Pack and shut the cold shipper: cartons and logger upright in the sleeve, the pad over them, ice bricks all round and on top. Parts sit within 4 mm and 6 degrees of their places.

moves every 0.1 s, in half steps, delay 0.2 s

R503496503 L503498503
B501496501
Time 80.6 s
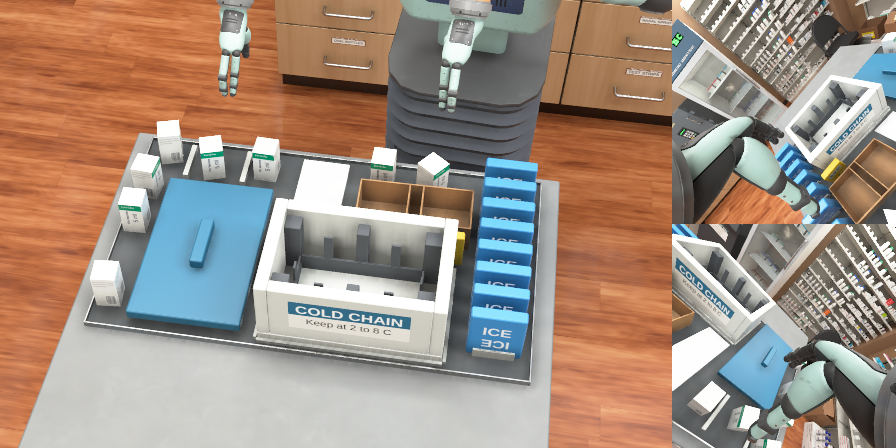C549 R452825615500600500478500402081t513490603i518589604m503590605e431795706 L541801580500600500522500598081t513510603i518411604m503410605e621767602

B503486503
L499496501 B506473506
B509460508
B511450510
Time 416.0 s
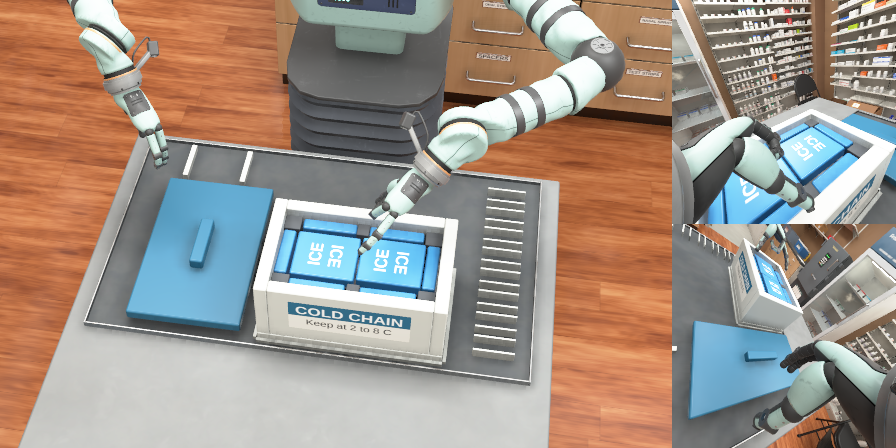C549 R417846586500600500557500418063t513499604i518574605m504575605e379799673 L515842548446583514535507593063t510504605i516471561m503386598e609808606

R529520469500464500500t500513500i500495500m500495500 L600484534491510475500
R529520469499464501500t500504500i500499500m500499500e519530443 L600484534491510475500e555462552
R529522469499466501500t500503501i500494500m500497500 L602482532493508477500
R529522469500466500500t500502500i500498500 L602482532493508477500
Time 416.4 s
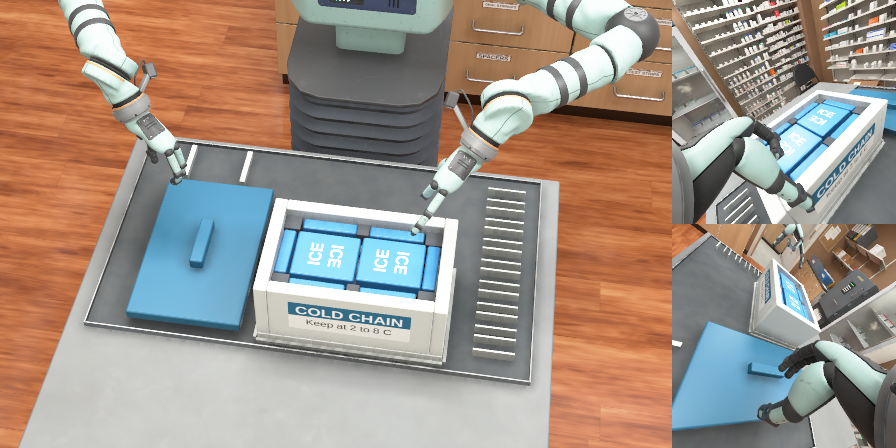C549 R423850579500600500575500433046t513509604i518567605m504567605e381806664 L534840554461591511541507591063t510504605i516471561m503386598e619803614

R530520468500466500500t500505500 L600484534493508474500
R530520468500466500500 L600484534493508474500
R527520467497466500500t500502500i500498500m500499500 L600484534493510477500
R526522469497466500500t500505500i500496500m500498500 L599486532493510477500
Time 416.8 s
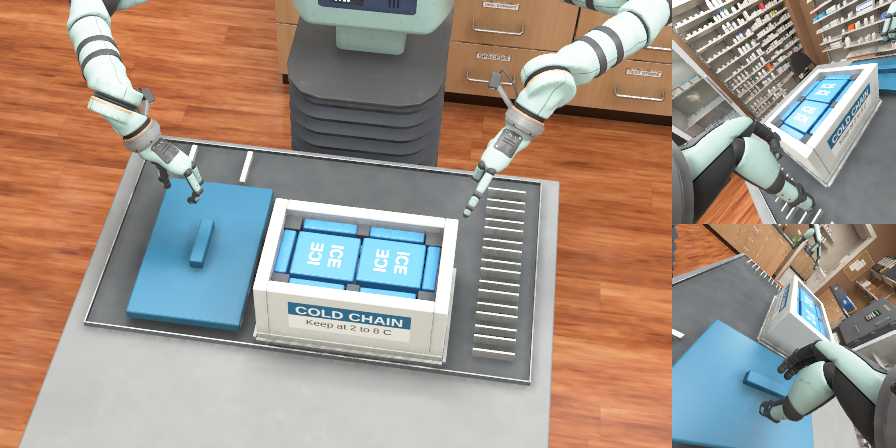C549 R430856570500600501591500458040t513512605i518565605m504565605e389814648 L560836562480598506548504588063t510504605i516471561m503386598e632794632

R526528472499468501500t500501500i500500499m499500500 L595492530493508477500
R524534476500472500500i500501500m500501500 L585502529494506478500
R516536485500482500500i500502500 L556518520496504487500
R507534493499492501500 L525528510499502493500
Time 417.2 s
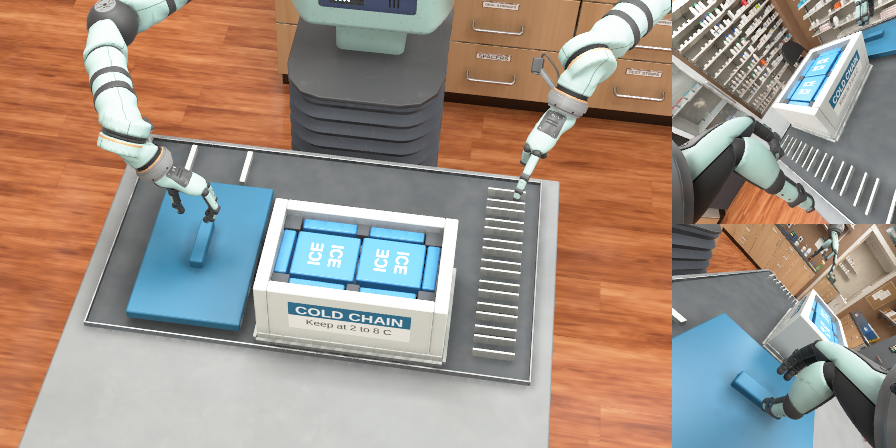C549 R436863564501600500598499482037t513514605i518563605m503564605e398820636 L580835568497600501554501584063t510504605i516471561m503386598e638788646

R500520500 L507520505
hold
hold
R500496503
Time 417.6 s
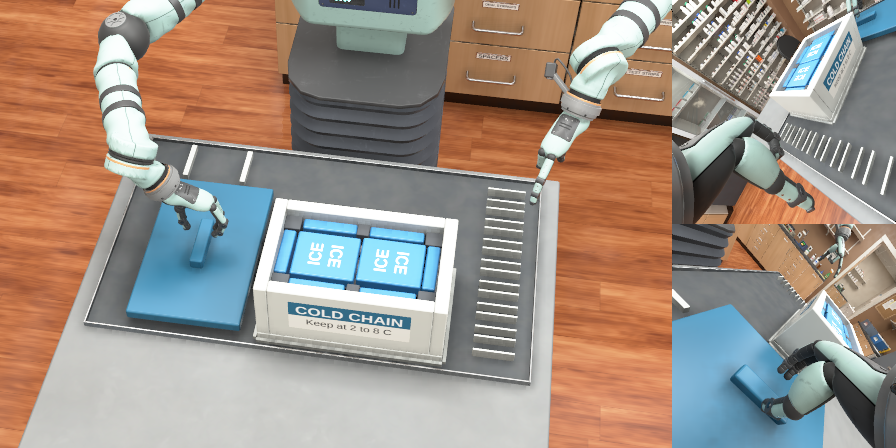C549 R437868563500600500599500486038t513514605i518564605m504565605e400822635 L584840569500600500555500584063t510504605i516471561m503386598e638788648

hold
Lt500501500
hold
R501498501 L499498501
hold
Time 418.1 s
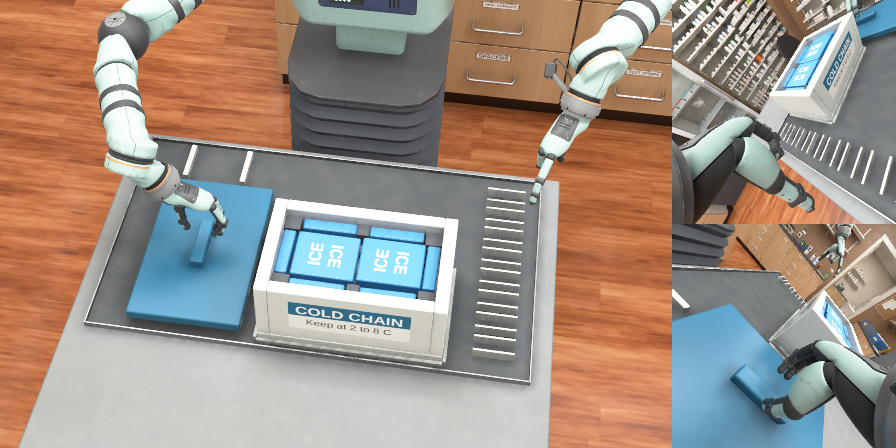C549 R437868562500600500599500485038t513514605i518564605m504565605e400822635 L584840569500600501555500584064t510505605i516471561m503386598e638788648

hold
hold
hold
hold
L499496501
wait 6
R497510503
R496522501
